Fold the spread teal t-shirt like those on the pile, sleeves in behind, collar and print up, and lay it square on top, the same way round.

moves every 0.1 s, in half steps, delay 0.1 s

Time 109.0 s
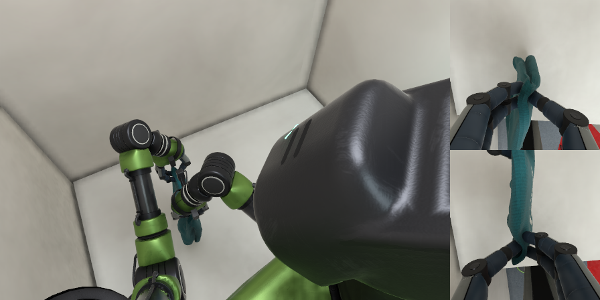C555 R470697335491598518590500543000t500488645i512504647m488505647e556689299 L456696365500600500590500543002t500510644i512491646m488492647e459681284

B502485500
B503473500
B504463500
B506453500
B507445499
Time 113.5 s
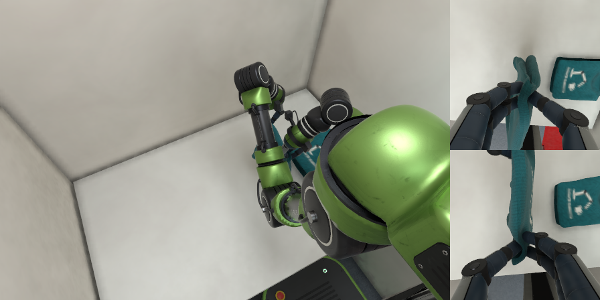C555 R544697382491598518590500543000t500488645i512504647m488505647e629689346 L530696413500600500590500543002t500510644i512491646m488492647e533681331

hold
hold
hold
hold
R508498502 L506498499
R513498505502500498500 L512498502502500498500
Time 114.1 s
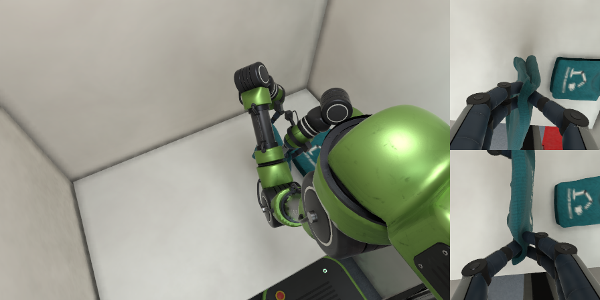C555 R545697383491598518590500543000t500488645i512504647m488505647e629689346 L530696413500600500590500543002t500510644i512491646m488492647e533681331

R520498510 L519498508503500497500
R526498512505500497500 L526498512
R532498515 L532498515503500495500
R537498518505500495500 L537498518
R543498521505500495500 L543496521503500495500
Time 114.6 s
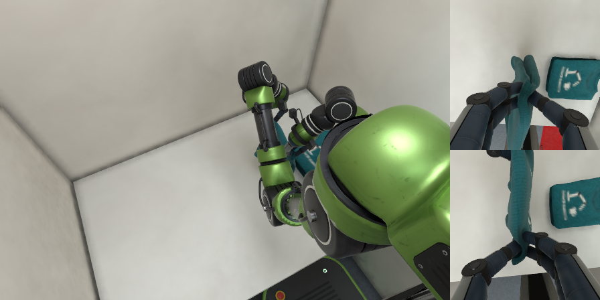C555 R550696386493598521590497543000t500488645i512504647m488505647e631690345 L536696416503600501590497543002t500510644i512491646m488492647e534681332

R546498522506500493500 L546496524503500495500
R552498525505500495500 L551496527504500493500
R555496528506500493500 L553498528504500491500
R559498529506500493500 L559498529506500491500
R561498529508500491500 L561498529506500491500
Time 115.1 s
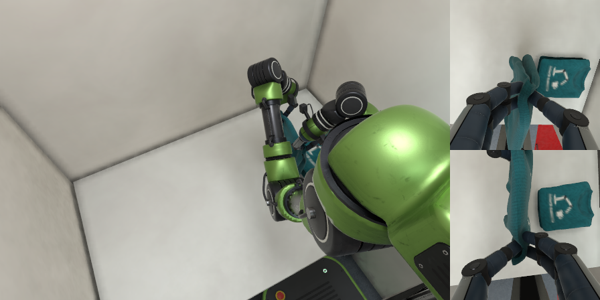C555 R560696391497597524590492543000t500488645i512504647m488505647e635690344 L546696422507600504590492543002t500511644i512491646m488492647e536679335

R565498532508502491500 L565498532506500491500
R567498533508502491500 L569498533506500489500
R571498533508502491500 L571498533506500489500
R573500534508500491500 L573498534504500489500
R575498534510500492500 L575498534506500489500
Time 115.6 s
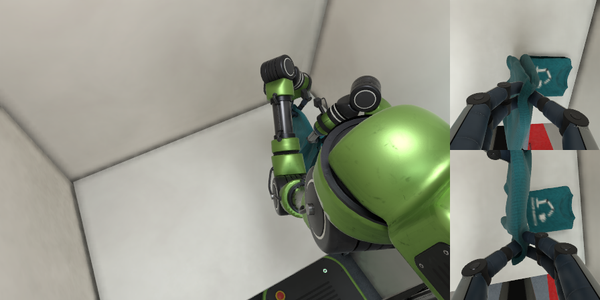C555 R574696398502596529590485541000t500488645i512504647m488505647e639690342 L560696429514599507589484542002t500511644i512491646m488492647e540678338

R576500535510502490500 L576498535506500489500
R578500535510502490500 L576498535507500487500
R578500535510502490500 L578498535507500487500
R579500533510502490500 L578500535507500487500
R578500535510502490500 L578500535507500487500
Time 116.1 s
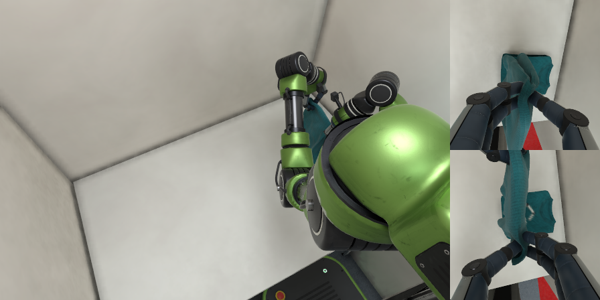C555 R590696406508593535589477539000t500489645i512505647m488505647e643690338 L575696436522597510588476541002t500511644i512491646m488492647e544676341

R579500533512502490500 L576500535507498487500
R577502533512502490500 L576500535507498487500
R575502532512502490500 L575502534507500487500
R575502532510502490500 L575500534507500487500
R573502532510502490500 L573502532507500487500
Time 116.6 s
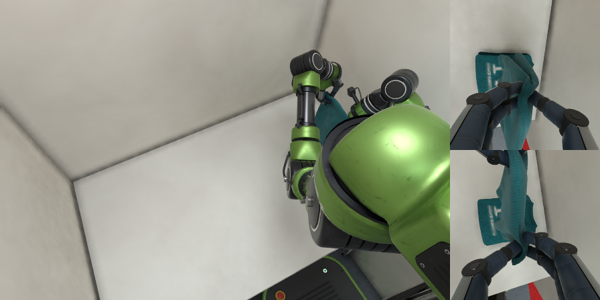C555 R605697413514590541588469537000t500489645i512505647m488505647e645690333 L590697444529595514585467541002t500511644i512491646m488492647e549673345

R571502531510502490500 L571502531506500489500
R569502531510502492500 L569502531506500489500
R568502529508502491500 L568502529506500489500
R566504528508502491500 L564504528506500489500
R562506527508502491500 L562506527506500491500
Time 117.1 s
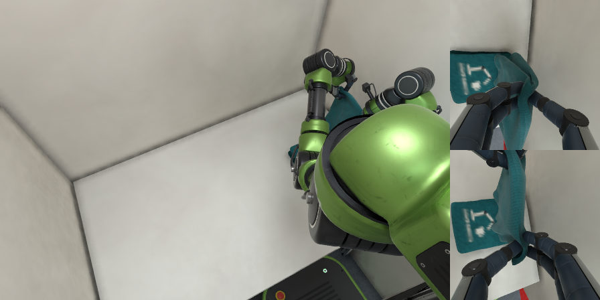C555 R619698420519587546587463534000t500489645i512505647m488505647e645690331 L604698450536592517583460539002t500511644i512491646m488492647e553669349

R556510524508502493500 L556508524504500491500
R551512521506502493500 L548510523504500493500
R541514517 L539514517504500493500
R532516513503500495500 L532516513
R525522509 L525522509503498497500
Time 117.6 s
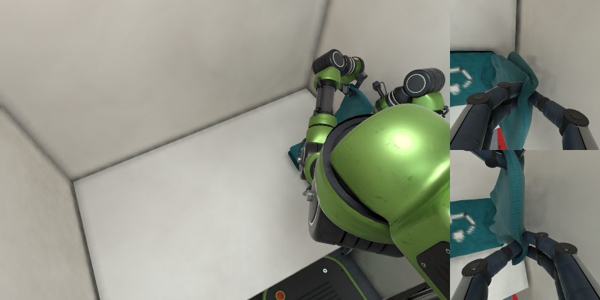C555 R628700424522585548586459532000t500489645i512505647m488505647e644690330 L613700454540590519581456538002t500511644i512491646m488492647e557666353

R517526506503500497500 L519526506503498497500
R514526503 L514526503
R510522500 L510522502
R506514499
hold
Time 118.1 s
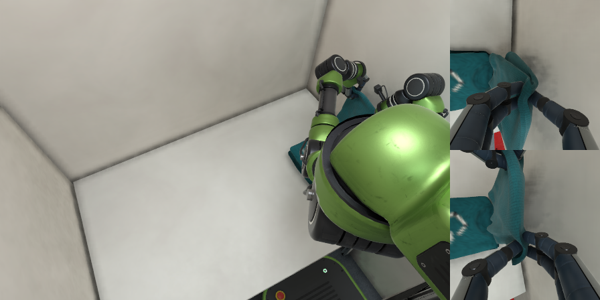C555 R631705425524584549585458532000t500489645i512505647m488505647e644690327 L616705456541589520580455539002t500511644i512491646m488492647e558665354

hold
hold
hold
hold
R499498496
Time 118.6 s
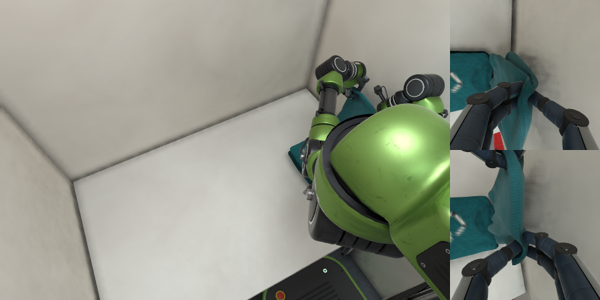C555 R631705425524584549585458531000t500489645i512505647m488505647e644690327 L616705456541589520580455539002t500511644i512491646m488492647e558665354

hold
hold
R499496496
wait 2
R499498496
hold
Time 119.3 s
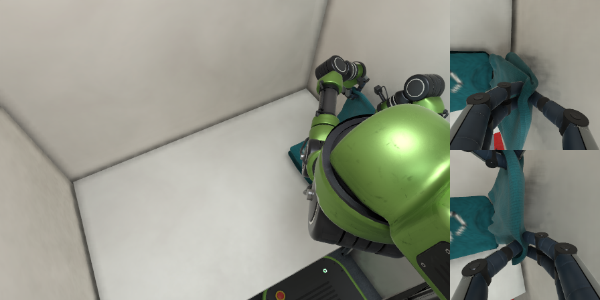C555 R631705425524584549585458531000t500489645i512505647m488505647e644690327 L616705456541589520580455539002t500511644i512491646m488492647e558665354

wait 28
R497504497500500498500 L499506496
R495512495 L497512495500500498500
R493518494499502496500 L493518494
R491522492497502495500 L491520494501500496500
R488524491497502495500 L488524491
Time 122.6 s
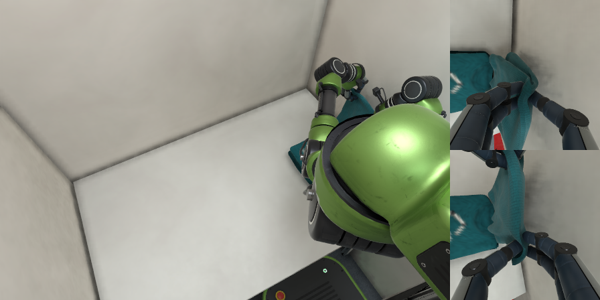C555 R630708425526584548584456531000t500489645i512505647m488505647e644689326 L615708456542589520580454539002t500511644i512491646m488492647e558665353

R486524491497502495500 L486526491503500497500
R482526490497502493500 L482526488503500497500
R480526488 L480526488
R477528485498500491500 L475528484503500495500
R473528484498500491500 L473528484503500495500
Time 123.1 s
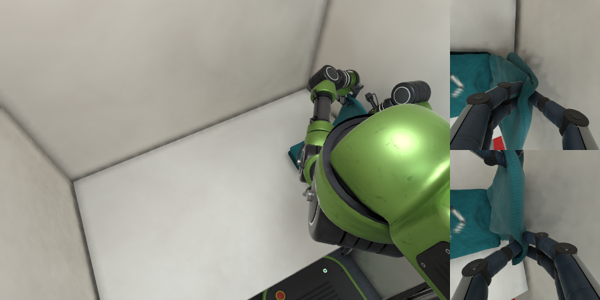C555 R626714423530584546583453531000t500489645i512505647m488505647e646689325 L612714454544587521579451538002t500511644i512491646m488492647e556668351

R469528483498500491500 L469528481504500493500
R467528483498500491500t500533479 L467528483
R465528480498502491500 L465528482503500495500
R463530480498502491500 L465530480501500494500
R461528480496502491500 L463530480504500493500
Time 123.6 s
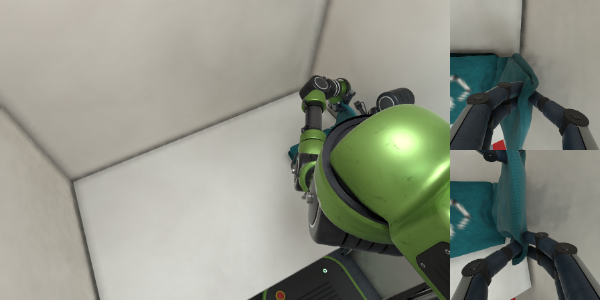C555 R621719420535583544580449531000t500489645i512505647m488505647e648689325 L606719451546586523577448537002t500511644i512491646m488492647e552672347

R461530480496502491500 L462530478
R459530479496504491500 L460530477504500493500
R459532479496504491500 L459530479
R457532479496504491500 L460532477504500493500
R459532479496502491500 L457532479
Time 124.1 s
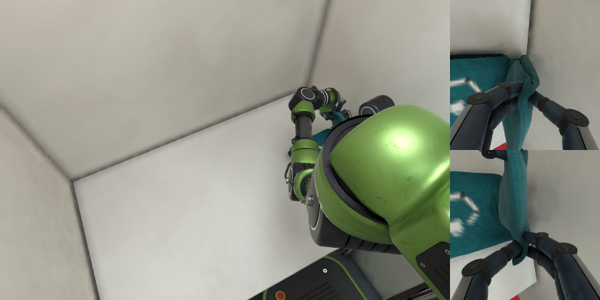C555 R613725417541581541578445531000t500489645i512505647m488506647e649689328 L599725448550583524575444536002t500511644i512491646m488492647e548675343

R457532479496502491500 L458534477504500493500
R460532477496502491500 L458534477
R458532477496502491500 L457534479504500493500
R460534477496502491500 L460534477
R457534479496502491500 L460534477504500493500
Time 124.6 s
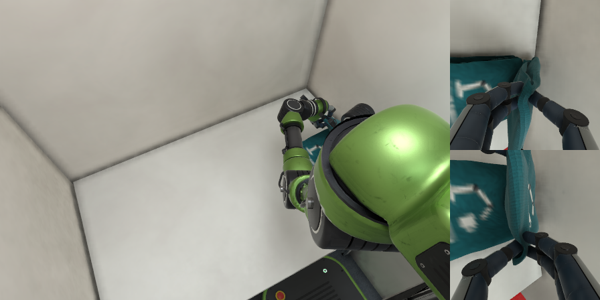C555 R605732413547580538574441532000t500489645i512505647m488506647e648690333 L590732444554580526572440535002t500511644i512491646m488492647e545677339

R459534479496502491500 L459532479
R459532479496502491500 L459532479504500493500
R459532479496502491500 L459532479
R462534478496502491500 L461534480503500495500
R461532480498502491500 L461532480503500495500
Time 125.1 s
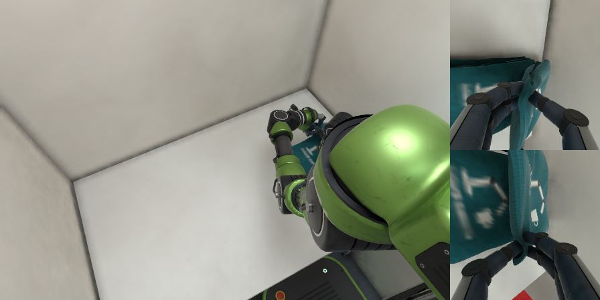C555 R597739409553577535571437532000t500489645i512505647m488506647e644690338 L583739440557578528570437533002t500511644i512491646m488492647e541679337

R463532480498504491500 L463532480503500495500
R463532480497504493500 L463530480501500494500
R465530480497504493500 L465530480501500494500
R467530481497502493500 L467528483503500495500
R467528483497502493500 L469528481503500495500
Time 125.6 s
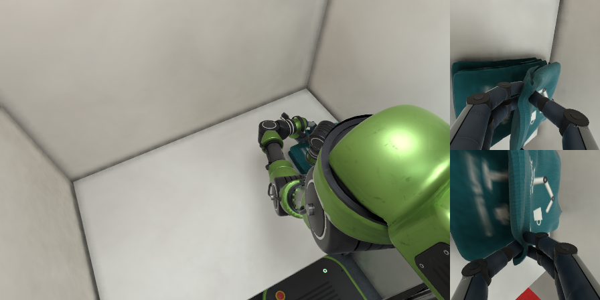C555 R590745406558575532568434532000t500489645i512505647m488506647e639690342 L576745437560575529568434532002t500511644i512492646m488492647e538678337

R469526483499502494500 L469526483503500495500
R469524483499502496500 L469524483
R471522484499502496500 L471522484501500496500i500525487
R473522484499502496500 L473520484501500496500
R475520484501502496500 L477518485503500497500
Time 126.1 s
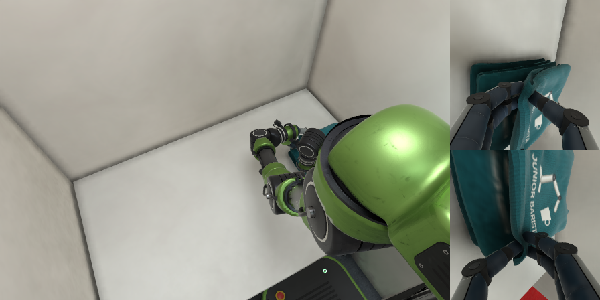C555 R584750403562573531565431531000t500489645i512505647m488506647e634690345 L570751434562573530566431532002t500511644i512492646m488492647e535677338

R478518487501502496500 L476518487503500497500
R478516487 L478516487503500497500
R480514490500500498500 L480514488
R484512488500500498500 L484512490
R490508492500500498500 L489506494500500498500
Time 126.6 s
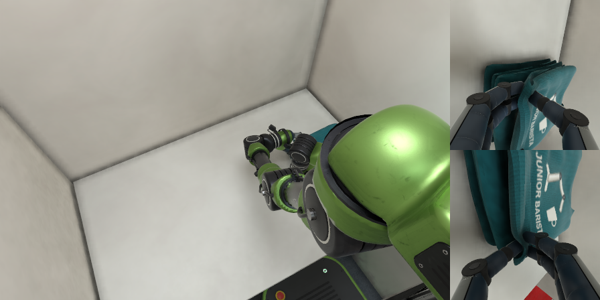C555 R580754401564571531564429530000t500489645i512505647m488506647e630689346 L565754432563571531564429531002t500511644i512492646m488492647e533676341

R495504495
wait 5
R502500498
hold
hold
hold
R500500498 L498498498
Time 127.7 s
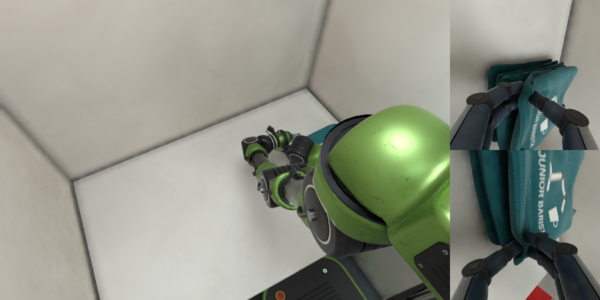C555 R579755401564571531564429530000t500489645i512505647m488506647e629689347 L565755431564571531564429531002t500511644i512492646m488492647e532675342

R498502500500500498500 L497500497500500498500
R496502499 L495500497
R494502499501500496500 L495500497503500497500
R493502496 L493500496
R493502496503500497500 L493500496503500497500
R493502496 L493500496
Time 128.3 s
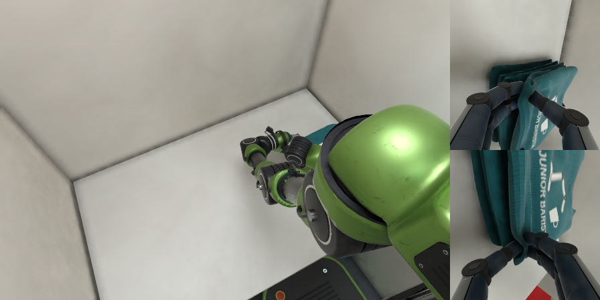C555 R578755401565569531562428530000t500489645i512505647m488506647e627689347 L563755431565569532563428530002t500511644i512492646m488492647e531673344

R493500496 L493500496501500496500
R495500497500500498500
Ri500472483
R500500498
hold
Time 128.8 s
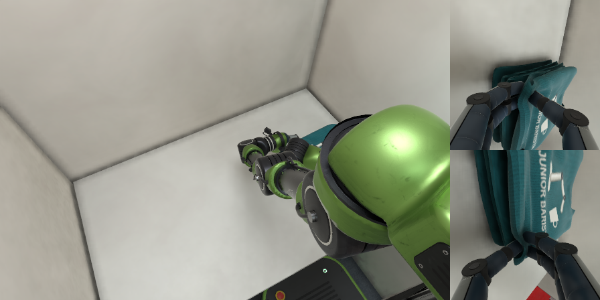C555 R577755401566568531561427529000t500489645i512505647m488506647e626689348 L562756431566568532561427529002t500511644i512492646m488492647e529670349

hold
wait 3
L503496497
hold
L503496497
hold
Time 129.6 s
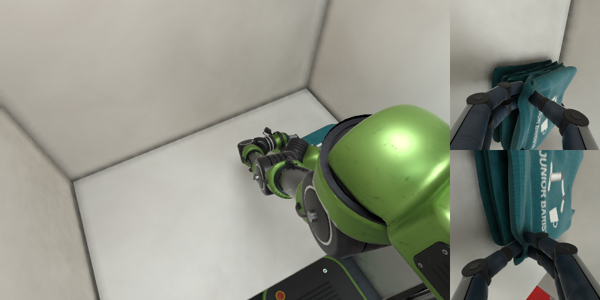C555 R577755401566568531561427529000t500489645i512505647m488506647e626689348 L563756431566568532561427529002t500511644i512492646m488492647e529670348

hold
Rt500532480i500473484m500473484 Lt500470481
Rt500522488i500484490m500484490 Lt500480488i500515492m500517490
Rt500500497i500506497m500505497 Lt500501498i500496499m500496498
Rt500484500i500521499m500520499 Lt500516501i500482501m500482500
Rt500480502i500522500m500521500 Lt500519502i500480501m500480500
Rt500480502i500520501m500520501 Lt500520502i500482501m500481500
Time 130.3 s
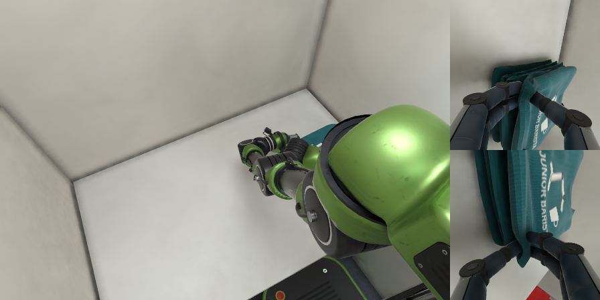C555 R577755401566568531561427530026t500478645i512521646m488521646e626689348 L563755431566568532561427529025t500522645i512480646m488481646e529670348

Rt500492501i500509500m500509500 Lt500508501i500489501
Ri500502500m500502500 Lt500501500i500495501m500489501
Rt500501500 Li500501500m500491502
R500498500 L503496497m500499501
R500496498t500501500i500499500m500499500 L501494496m500504500
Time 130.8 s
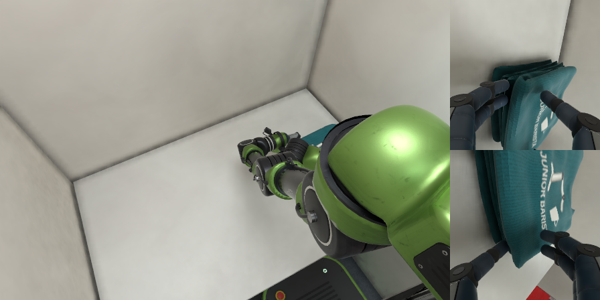C555 R577756401566568531561427530042t500470646i512529647m488529647e626689348 L562755431566568532561427529043t500530645i512471647m488467647e529670348

hold
R498494498 L499492496
R498496498
L499496496m500502500
R498498498 L497498495
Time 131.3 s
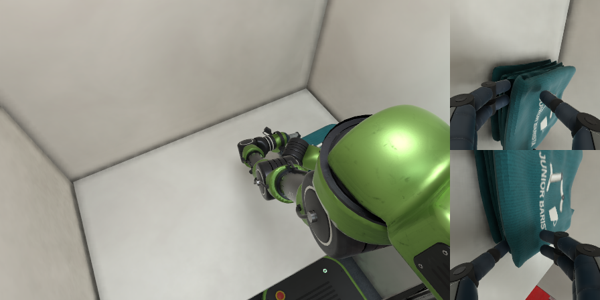C555 R577755400566568531561427530041t500471646i512528647m488528647e626689348 L562755431566568532561427529041t500529645i512472646m488471646e530672345

R497500495
R493500494 L495498495
R491500494 L491496492
R488498491 L488498491
R484498490 L484496488
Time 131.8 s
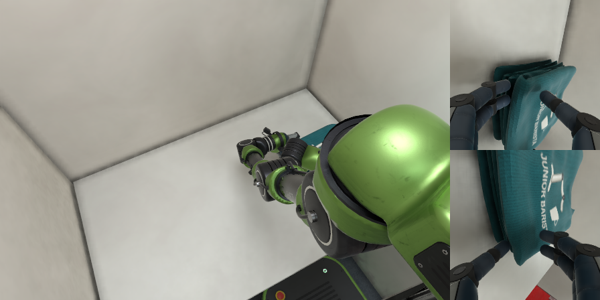C555 R576755400566568531561427530041t500471646i512528647m488528647e625688348 L561755430566568532561427529040t500529645i512472646m488472646e529673344

R480496488 L480496488
R476496487 L475494484
R471494484 L471494482
R467492483 L467492481
R465490480 L465488480
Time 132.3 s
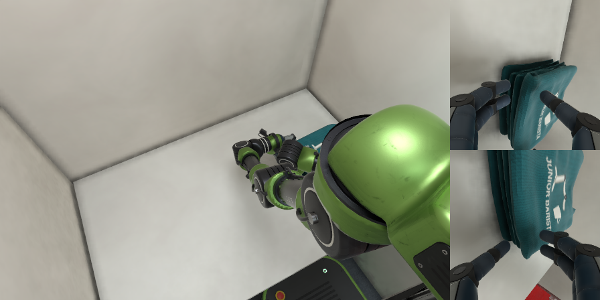C555 R570754397566568531561427529041t500471646i512528647m488528647e621688349 L556754428566568532561427529040t500529645i512472646m488472646e528675340

R463486480 L463484480
R463482480 L465480480
R465480480 L465478480
R471478484 L473480482
R480482488 L478480487
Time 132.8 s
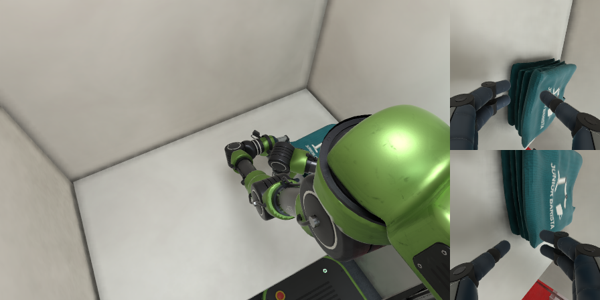C555 R563752394566568532561427530041t500471646i512528647m488528647e616686350 L549751425566568532561427529040t500529645i512472646m488472646e527679334

R487486493
L495492495
R498496498
hold
hold
